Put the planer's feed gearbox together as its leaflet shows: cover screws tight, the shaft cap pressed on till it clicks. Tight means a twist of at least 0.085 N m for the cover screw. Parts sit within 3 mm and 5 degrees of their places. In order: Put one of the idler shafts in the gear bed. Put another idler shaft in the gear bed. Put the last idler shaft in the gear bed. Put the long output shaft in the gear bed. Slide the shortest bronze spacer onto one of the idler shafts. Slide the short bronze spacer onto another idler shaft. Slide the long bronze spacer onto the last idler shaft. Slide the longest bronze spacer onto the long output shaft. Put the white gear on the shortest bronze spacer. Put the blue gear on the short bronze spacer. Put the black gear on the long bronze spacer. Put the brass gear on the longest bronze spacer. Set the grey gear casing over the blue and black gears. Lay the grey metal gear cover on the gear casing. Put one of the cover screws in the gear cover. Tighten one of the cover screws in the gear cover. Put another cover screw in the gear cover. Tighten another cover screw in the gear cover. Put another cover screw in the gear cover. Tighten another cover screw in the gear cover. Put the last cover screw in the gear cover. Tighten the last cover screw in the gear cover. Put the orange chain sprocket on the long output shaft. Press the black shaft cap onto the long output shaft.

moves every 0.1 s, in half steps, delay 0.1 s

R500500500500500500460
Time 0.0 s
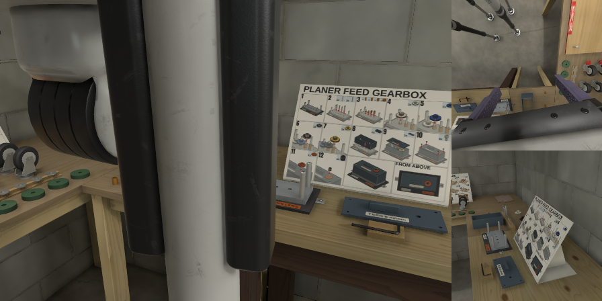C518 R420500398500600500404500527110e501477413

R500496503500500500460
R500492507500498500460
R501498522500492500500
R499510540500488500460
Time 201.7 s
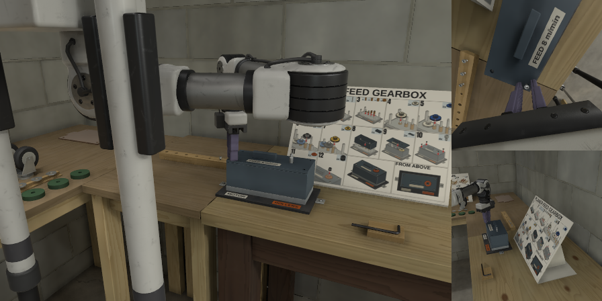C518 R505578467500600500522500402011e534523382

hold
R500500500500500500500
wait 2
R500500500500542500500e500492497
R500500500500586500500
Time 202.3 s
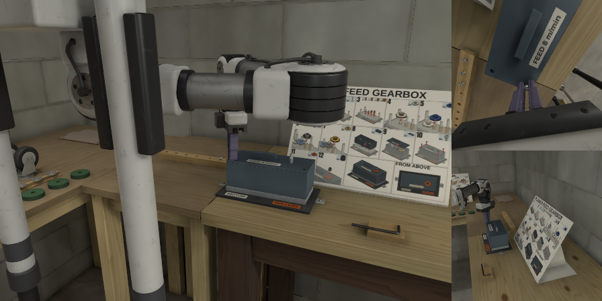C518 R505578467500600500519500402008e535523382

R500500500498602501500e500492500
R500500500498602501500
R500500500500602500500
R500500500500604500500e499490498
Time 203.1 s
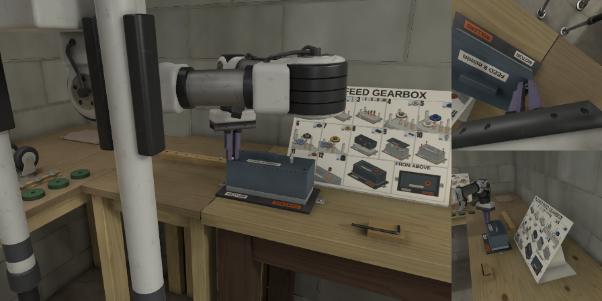C518 R505578467500600500403500477008e534520382

R501500502500604500500
R501500502500604500500
R503500500500604500500e499494498
R503500500500598500500
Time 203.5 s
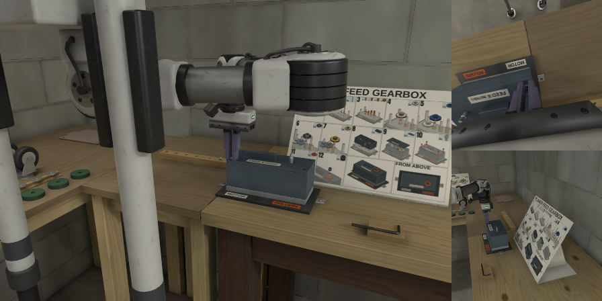C518 R505578467500600500414500552008e534519381

R503500500500574500500
R503500500500550500500
R500500500500478500500
hold
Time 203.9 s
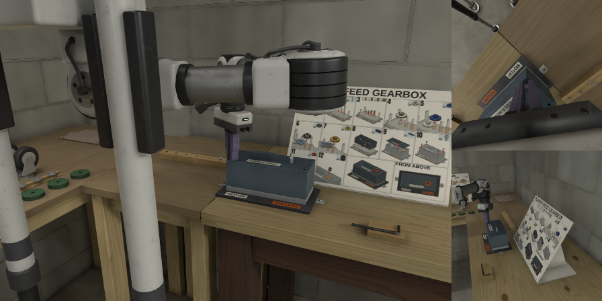C518 R505578468500600501446499584008e534518381

R499500498500482500500
hold
hold
R500500500500500500515
R500500500500500500507
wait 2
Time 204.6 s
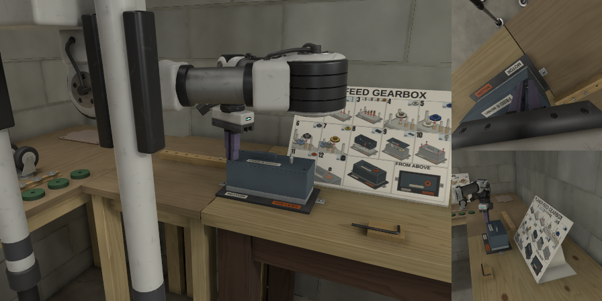C518 R505578468500600501433499574008e534519381

hold
hold
R500496500e500492500
R500488500e499484498
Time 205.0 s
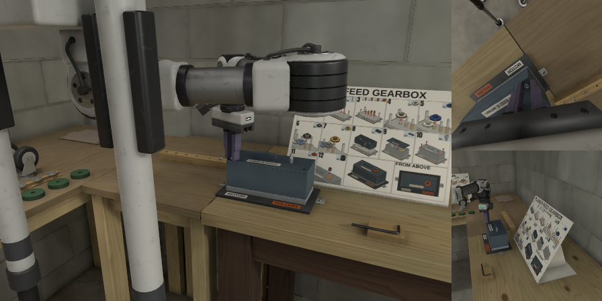C518 R505578468500600501433499574015e534519381

R499486498e499488498
hold
hold
hold
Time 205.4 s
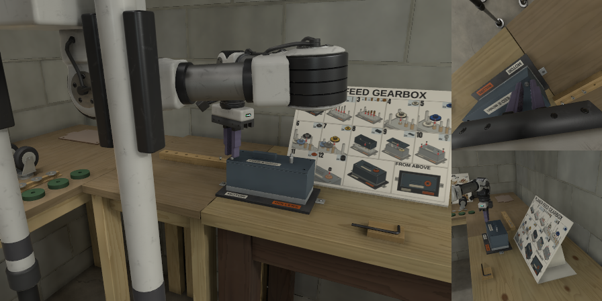C518 R505576467500600501433499574015e534517381

R501500502500500500485
hold
R500500500
hold
hold
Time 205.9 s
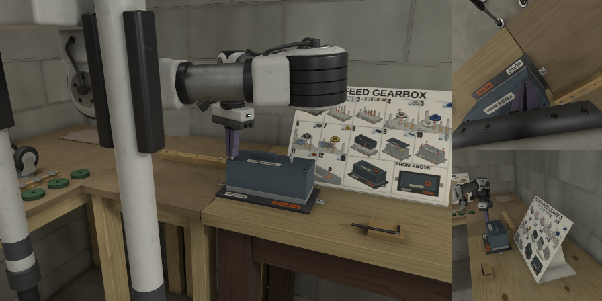C518 R505576467500600501433499574000e534517381

hold
R500504500
R500508500
R500512500
R500516500
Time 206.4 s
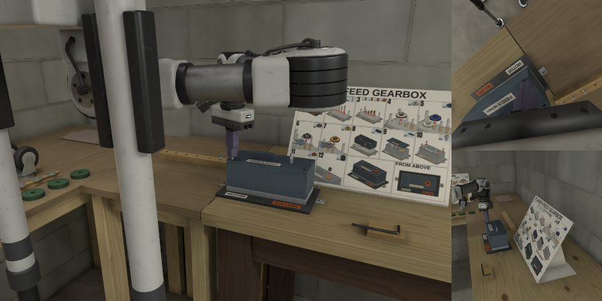C518 R505577467500600501433499574000e534517381

R500522500
R500526500
R500528500498510501500
R500530500498528501500
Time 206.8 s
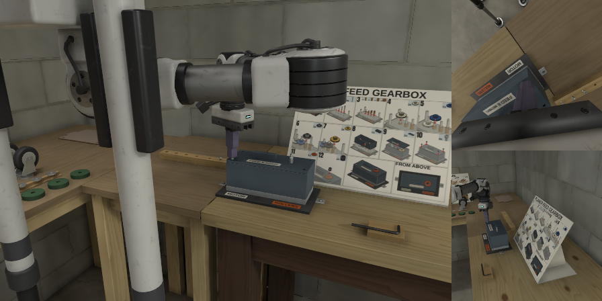C518 R505577467500600501433499574000e534518381

R500530500498542501500
R500532500497548502500
R500532500497548502500
R500532500498548501500
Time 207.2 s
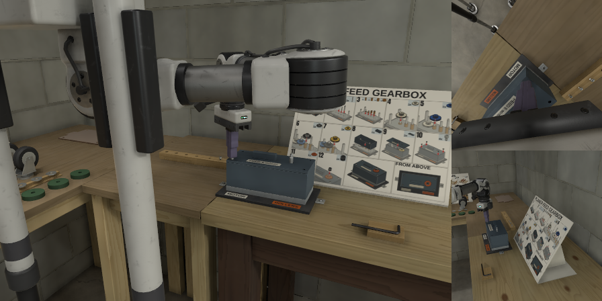C518 R505577467500600501455499589000e534518381

R500532500498548501500
R500530500498548501500
R500532500498538501500
R499532498500520503500
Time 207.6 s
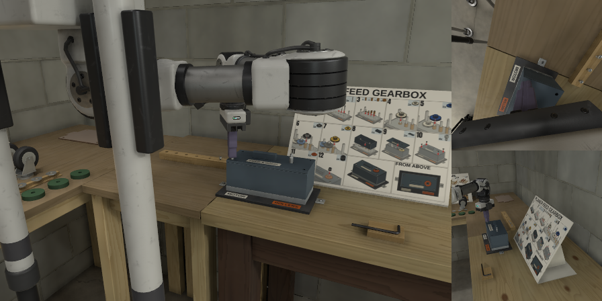C518 R505577467501600501487499599000e534519382

hold
hold
R497520500496500501500
R497506500496500501526
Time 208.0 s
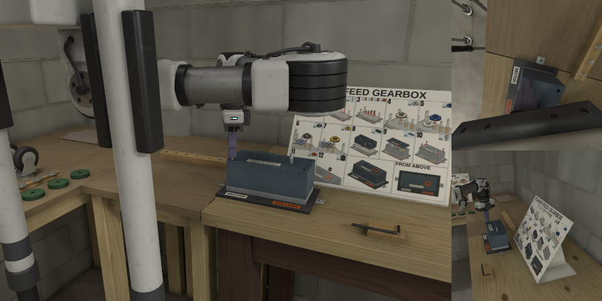C518 R505577467500600502496498600000e534519381

R498484501498498501500
R497462507500492500500e500474507
R497460520500474500500
R493476535500456500500
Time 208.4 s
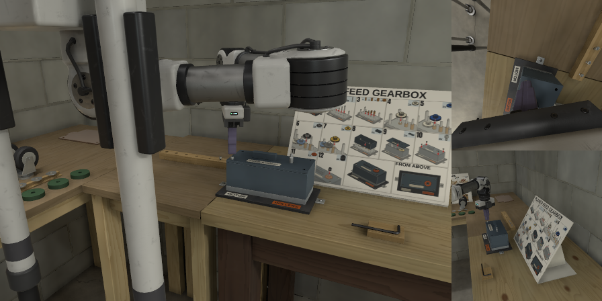C518 R505573468500600500493500600000e534516382

R491494549500440500500
R491508556500430500500
R489518557500426500500e510512569
R488524558500426500500e507512569
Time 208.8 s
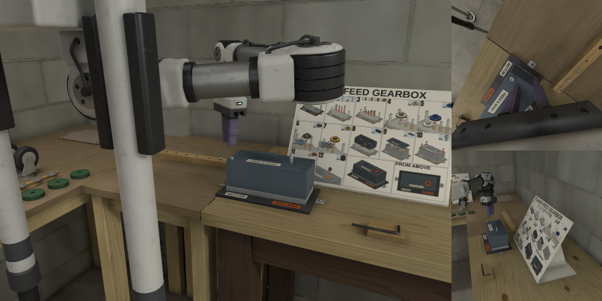C518 R503570478500600500453500588026e537517394

R488526558502426499500e505516563
R488526558503428500500e501518563
R489526557500428500500e500514562
R489526557500426500500
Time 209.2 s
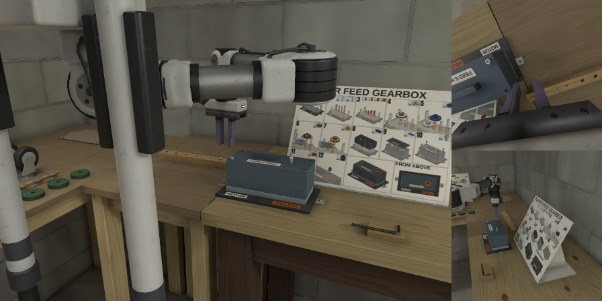C518 R501575490500600500414500551026e538520408

R490526559502426499500
R489526557502426499500e495510558
R489526557502426499500e492506557
R489524557501428502500
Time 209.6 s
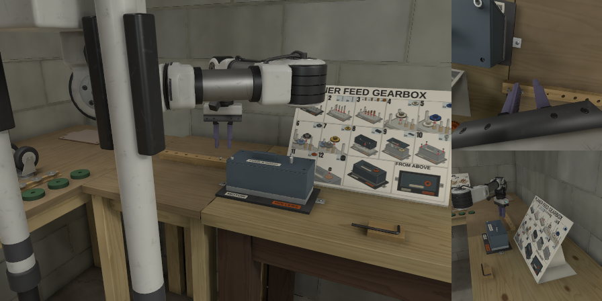C518 R498581503500600499400500497026e537523421

R488522553501434502500
R491520546502442499500
R493514532502458499500
R497508520500476500500e494500519
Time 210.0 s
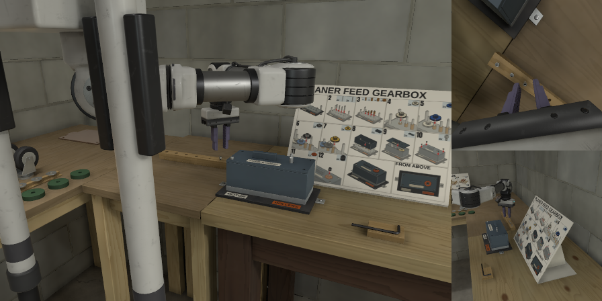C518 R496586514500600500413500450026e535526432

R499504508500488500500e497494510
hold
hold
hold
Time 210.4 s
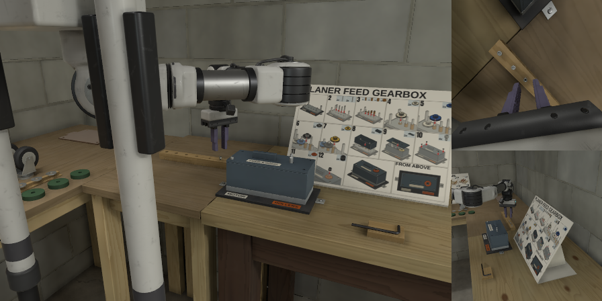C518 R495587517500600499420499440026e534526435

hold
R501508502502500499500
R502516503
R502528503
R502534503
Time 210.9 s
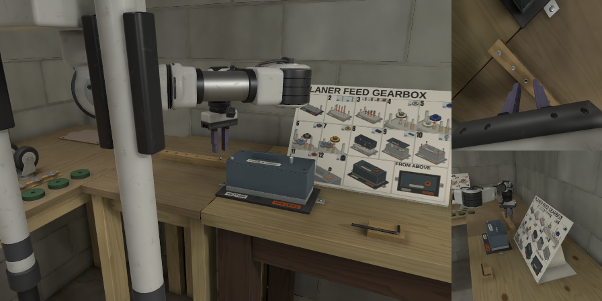C518 R496589517500600500420500440026e534527435

R501530502
R500520500
R500510500
hold
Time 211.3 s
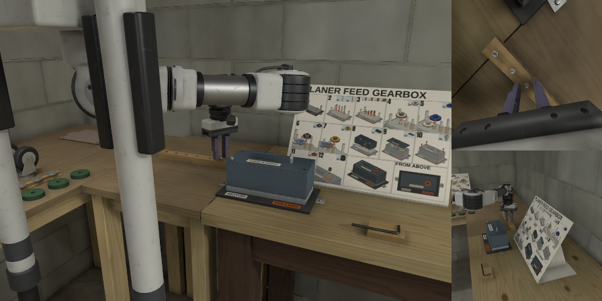C518 R496595517500600500420500440026e534530435

hold
R500500500501500502474
hold
hold
hold
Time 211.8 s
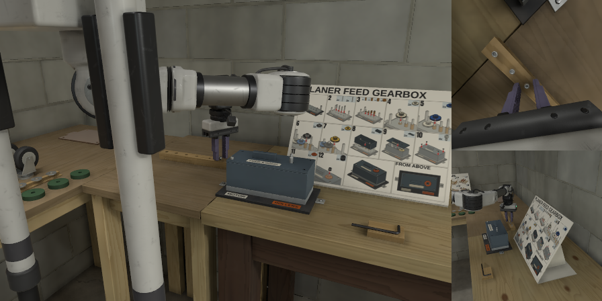C518 R496595517500600501420500440026e534531435

hold
hold
hold
hold
R502488499
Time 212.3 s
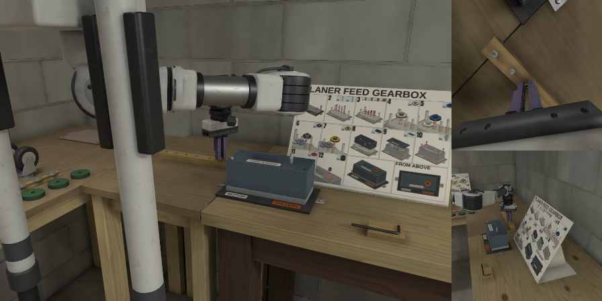C518 R496595517500600501420500440008e534531435

R503474498500498500500
R515460487500486500500e507470483
R530452473499474498500e511466467
R546454457500460500500e515472445
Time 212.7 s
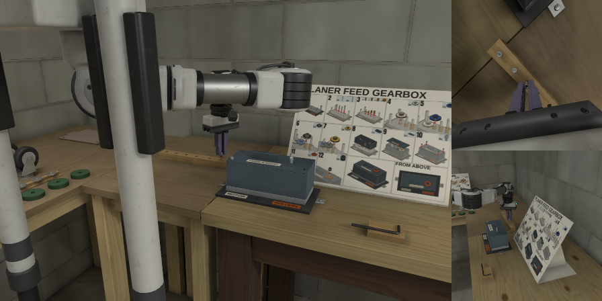C518 R498590516500600501423500437008e534527433

R557462449500448500500
R562468443500444500500
R562474443499444498500
R562478443499442498500e506486427
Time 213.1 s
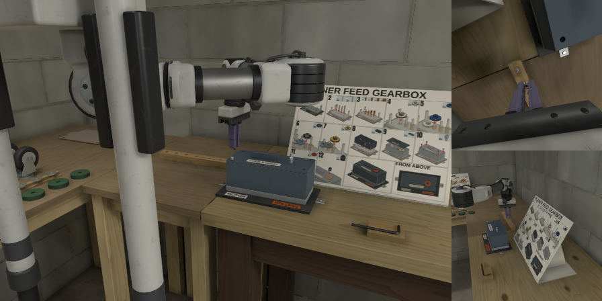C518 R509581506500600501449501414008e537523419

R565480443500442500500e503490429
R565482443500442500500e499492430
R565484443500440500500e497494434
R565482443499440498500e495496437
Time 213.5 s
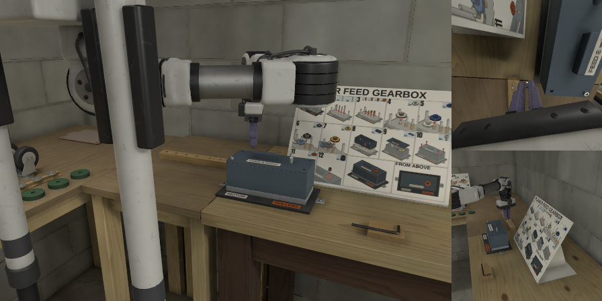C518 R523577493500600501490501400008e538521403

R565480443500442497500e492490437
R564484442502442499500e490496441
R565484443500442500500e489498447
R565486443499440498500e488500449
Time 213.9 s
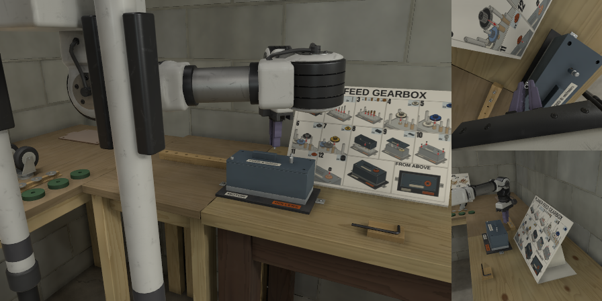C518 R537573481500600501534501406008e536520390

R564488442499440498500e487496450
R560492447500446500500
R552498453500452500500
R538502468499464498500
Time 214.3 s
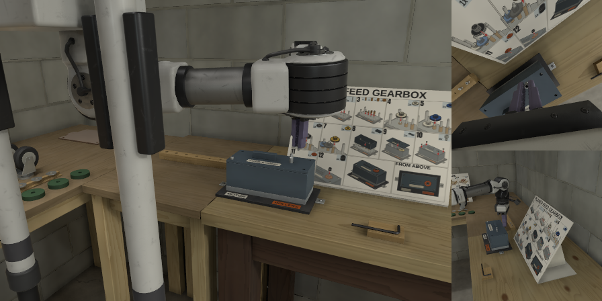C518 R551570468500600501570501429008e534519379

R523508481499480498500
R509508491500492500500
hold
R500500500
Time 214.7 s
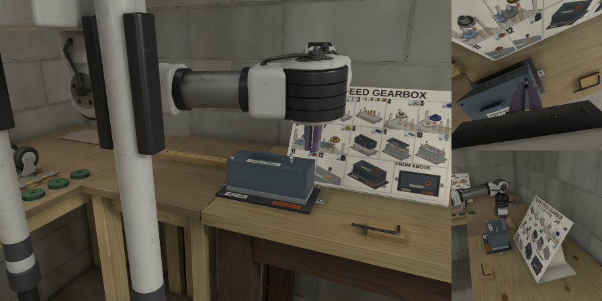C518 R556571463500600500582500442008e533521376

hold
hold
R498510501500498500500
R496522501
R496524501
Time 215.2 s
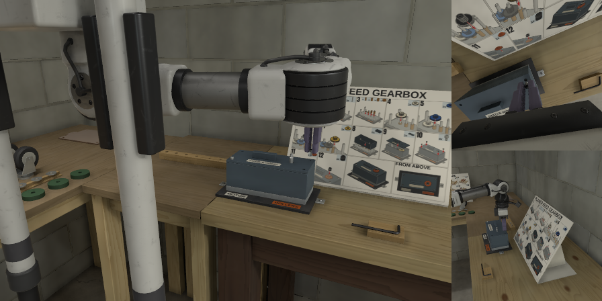C518 R556573463500600500582500443008e533521376

R498518501
R500514500e500498500
R500510500e500496500
R500508500
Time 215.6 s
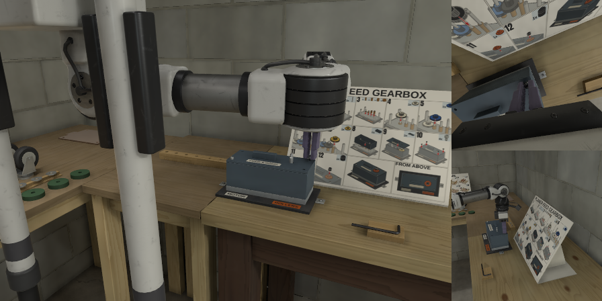C518 R556577464500600501582501443009e533523376

R500506500499500498500
hold
hold
R500506500500544500500
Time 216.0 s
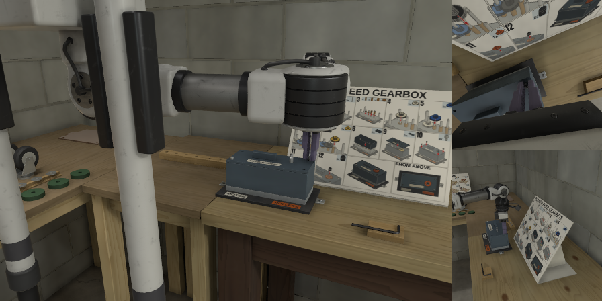C518 R555577464500600501582500443008e533523376

R500506500500588500500e500502500
R502506499500606503500
R502506499500608503500e500504500
R502506499498608501500
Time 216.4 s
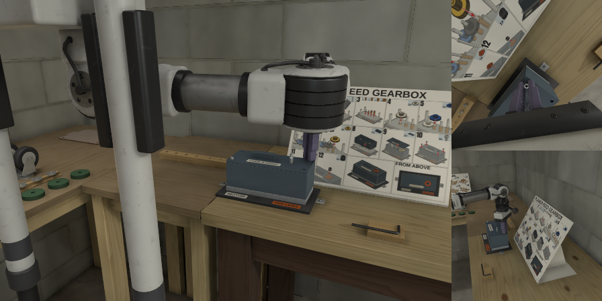C518 R555577464500600501535501406008e533524376

R502506499498608501500e501496502
R502506499500608500500
R502506499500608500500
R502506496498608501500e500500500
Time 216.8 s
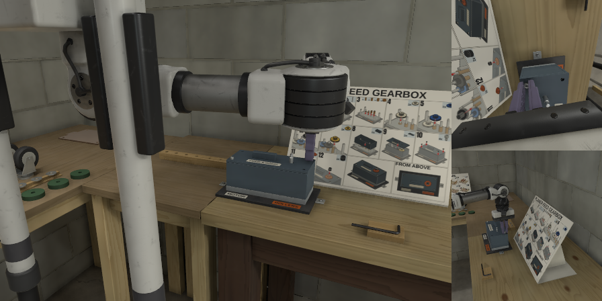C518 R555577464501600501457501410008e533523376

R502504496498608501500
R502506496498608501500e500500500
R500506497500608503500
R500504497500608503500e500500500
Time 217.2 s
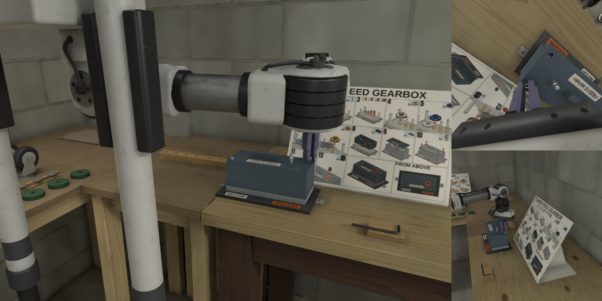C518 R556577464501600501406501467008e533524376

R499504496498608501500
R499504496498608501500e500498500
R499504496500608503500
R499504496500608503500e500500500
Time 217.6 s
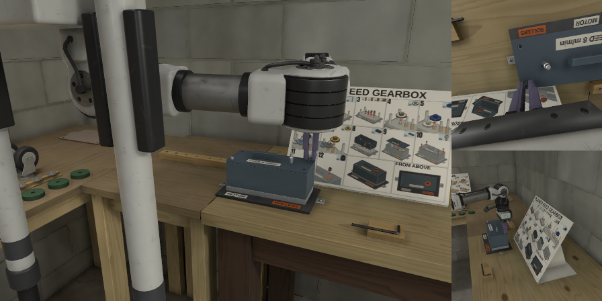C518 R556577464501600501411500545008e533524376

R499504496500608503500
R498504497500608503500e500498500
R498504497498608504500
R498504497498608504500e501496502
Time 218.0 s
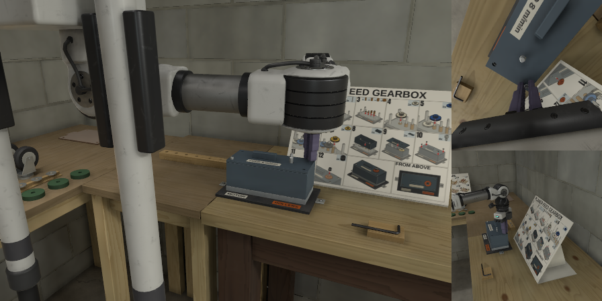C518 R556577464501600501470499595008e532524376

R498504497500608503500
R498504497498608501500
R499504498498608501500e501498502
R499504498500608503500
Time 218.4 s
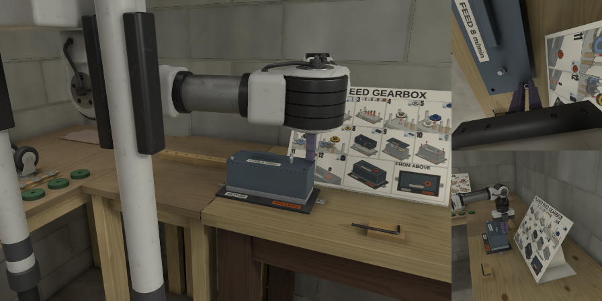C518 R556577464501600500547499588008e533524376

R499504498501608502500
R499504498500608500500e500498500
R499504498498600501514
R499504498500566503508
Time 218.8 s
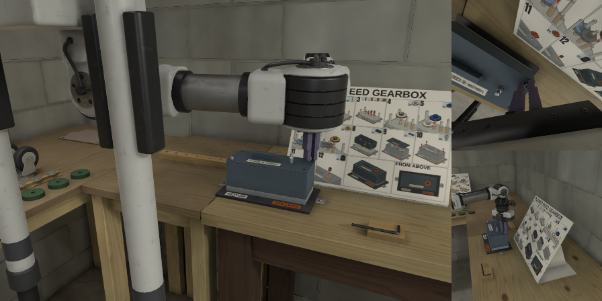C518 R556577464501600500596499529008e532523376

R500504500500530500500
R500506500500510500500
R500508500
hold
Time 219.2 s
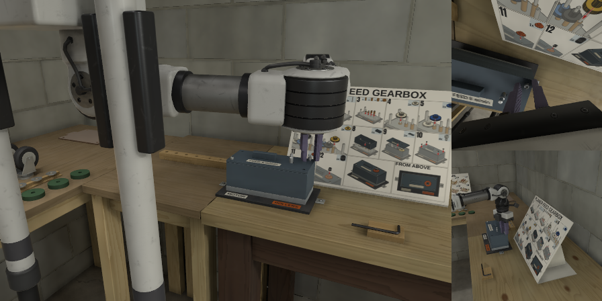C518 R556578464500600501600500507022e533524376

R500506500
R500506500
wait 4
R500502500
R500498500500492500500
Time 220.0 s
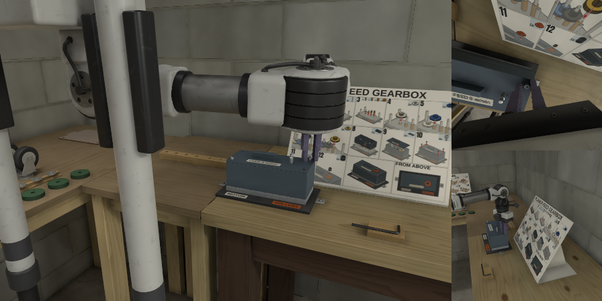C518 R556578463500600500600500507017e533524376

R500498500500454500500e501492502
R500498500500414500500
R500500500500394500500
R500500500502390499500e500498500
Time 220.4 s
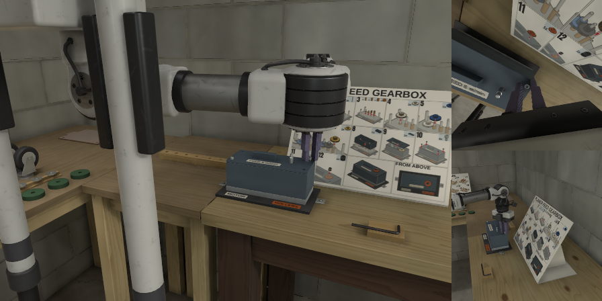C518 R556578463500600500592500539016e533523376

R500500500502390499500
R500498500499390498500
R500500500499390498500e501496502
R501500502500390500500
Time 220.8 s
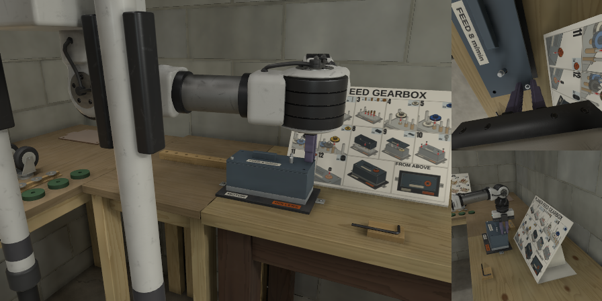C518 R556578463500600500534500594016e533524376

R500500500500390500500
R500500500500390500500e500502500
R500500500500390500500
R500500500500390500500e501494502
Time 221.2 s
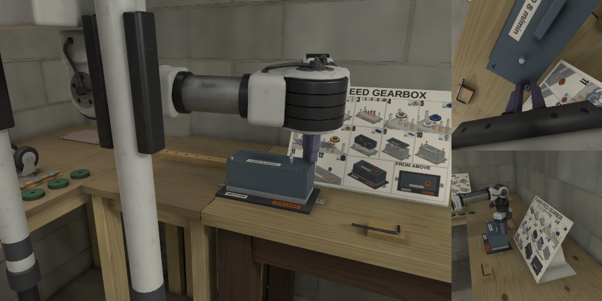C518 R556578464500600500454500589016e533524376

R500502500500390497500
R500500500500390497500e500496500
R500500500500390500500
R500500500500390500500
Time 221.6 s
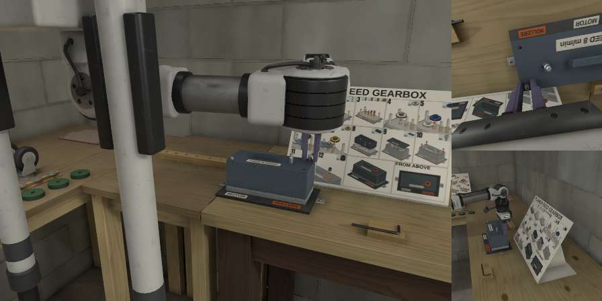C518 R556578464500600501404500527016e532524376

R500500500500388500500e500502500
R500500500499388498500
R500500500499390498500e501492502
R500500500500390500500
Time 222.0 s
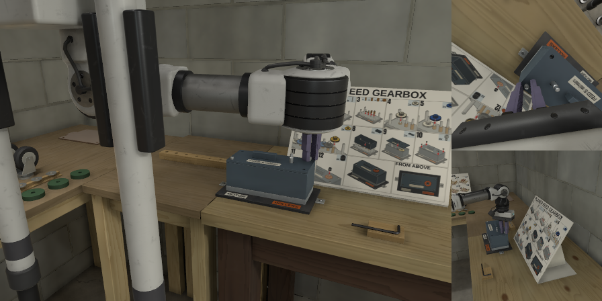C518 R556578464500600500415500447016e533524376

R500500500502390499500e500498500
R500500500502390499500
R500500500500390500500
R500500500500390500500e500500500
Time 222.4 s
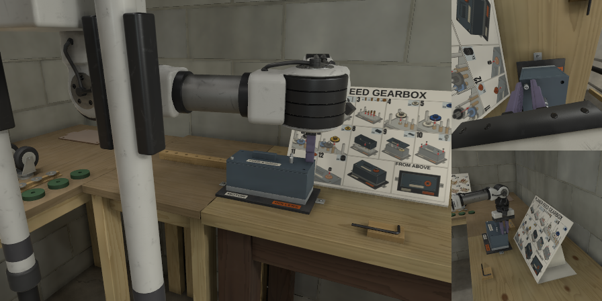C518 R556578464500600500481501402016e533524376

R500500500500390497500
R500500500500390497500e500496500
R500500500500390500500
R500500500500396500483e500498500
